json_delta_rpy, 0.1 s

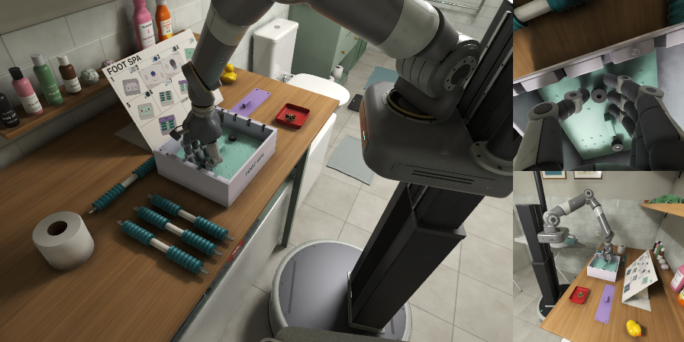R 572 -2 76, 3 1 -100, 78 -63 2, 30, tips 0 -28 175, 30 17 178, 0 25 176, -30 31 178. Base. Camera 317 683 731, 10 -71 -69, -98 -19 6

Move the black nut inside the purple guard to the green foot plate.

{"arm": {"grip": 0.26, "thumb": {"thumb_x": 0.0, "thumb_y": -1.0, "thumb_z": 1.0}, "middle": {"middle_x": 0.0, "middle_y": 4.3, "middle_z": 0.2}}}
